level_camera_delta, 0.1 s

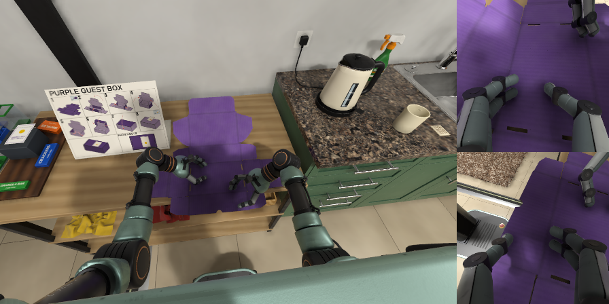R 34 706 308, -67 72 -19, -41 -15 90, 57, tips 0 -40 150, 12 33 146, -12 33 146. L -106 710 414, 67 71 22, 17 14 -98, 39, tips 0 26 144, 12 -30 147, -12 -31 146. Base. Head -7 54. Camera 1532, 0 81 59, 100 0 0

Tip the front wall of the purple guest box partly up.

R505478489500498499513t500489499i500495499m500496499 L494514484499500503508t500510503i500500500m500502500 B500500500
